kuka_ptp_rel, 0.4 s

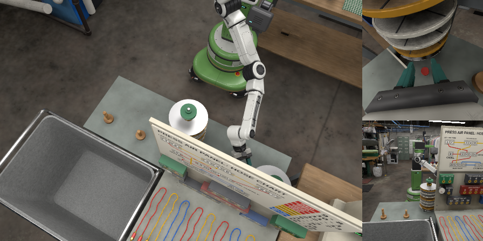R joints -58 61 75 49 -16 -44 122, 967 432 68, 53 58 -62, 74 -68 0, 42. Torso joints 411. Base. Camera 1382 263 1548, -33 -17 -93, -44 90 -1

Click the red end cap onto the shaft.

PTP_REL {A1 3.58, A2 -0.68, A3 -1.10, A4 -8.52, A5 -0.04, A6 6.43, A7 1.04}
